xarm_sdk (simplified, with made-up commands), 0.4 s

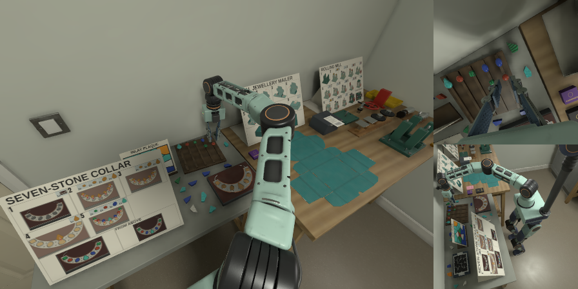R 637 -238 930, 2 0 -100, -23 -97 -1, 27. Base. Head -29 43. Camera -7 95 1556, 64 -35 -68, -48 -88 0
arm.set_servo_cartesian([636.7, -238.2, 930.4, -179.5, -0.9, -13.5])
arm.set_gripper_position(166)
base.move(0.0, 0.0, 0.0)
head.move(-28.7, 43.1)

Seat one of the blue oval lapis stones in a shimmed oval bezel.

arm.set_servo_cartesian([680.8, -243.4, 918.7, -179.7, -2.1, -15.0])
base.move(-0.2, 0.0, 0.0)
